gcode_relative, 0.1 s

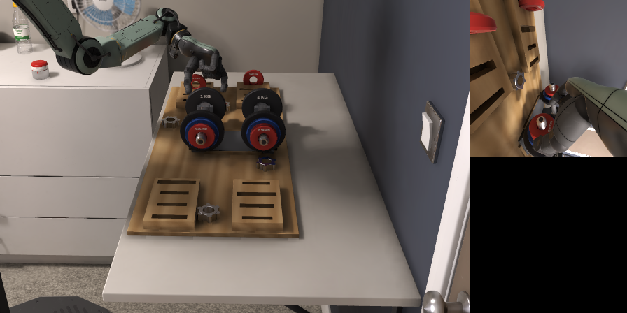R 608 -3 109, -38 -68 -63, 84 -54 7, 56, tips 19 5 149, 19 107 150, 8 53 83, -13 49 73. Base. Camera -144 -1385 738, 46 75 -48, 85 -52 1

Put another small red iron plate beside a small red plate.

G91 G1 X8.8 Y22.8 Z2.2 A1.4 B-1.1 C0.1 S55.7
M100 (middle) 0.0 -0.6 0.9
